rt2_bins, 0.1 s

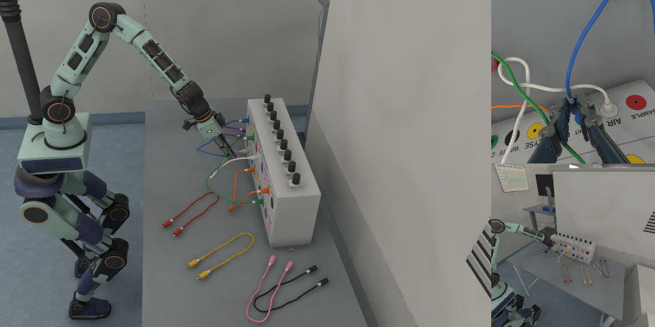R 609 -173 951, 48 -4 -88, 8 100 0, 13. Base. Camera 396 -1431 1972, 16 75 -64, 98 -17 5

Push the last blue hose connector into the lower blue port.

0 136 128 123 127 127 131 241 128 128 128
